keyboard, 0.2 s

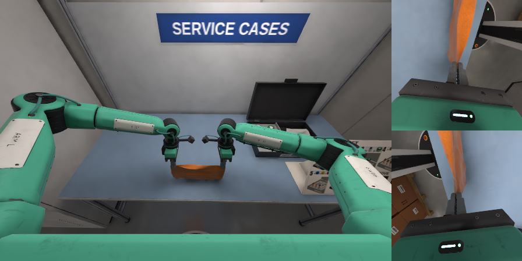R 132 586 322, 1 95 -32, 2 32 95, 2. L -110 587 325, -1 95 -30, 0 -30 -95, 3. Base. Head 0 46. Camera 724, 0 72 70, 100 0 0

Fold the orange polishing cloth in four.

R> d2 f9 w15 k2 x2 L> d2 f9 w15 k2 x3
